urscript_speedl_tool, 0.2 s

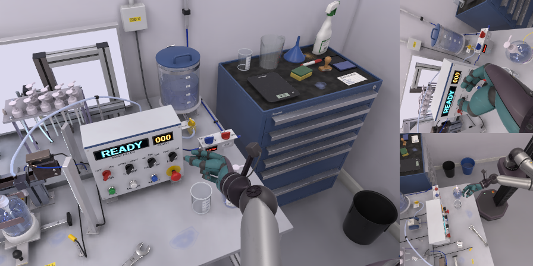R -19 568 536, -90 6 43, 40 51 76, 23, tips 15 28 124, 23 65 125, 6 66 125, -10 40 66, -21 39 59. Camera 1756, 0 67 74, 100 0 0

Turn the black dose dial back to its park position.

speedl(in_tool([-0.146, 0.093, 0.146, -0.59, 0.20, 0.33]), a=5)
rq_move(190)
set_thumb([0.000, -0.009, 0.000])
set_index([0.000, 0.012, 0.000])
set_middle([0.000, 0.009, 0.000])
set_ring([0.000, 0.000, 0.000])
set_little([0.000, 0.000, 0.000])
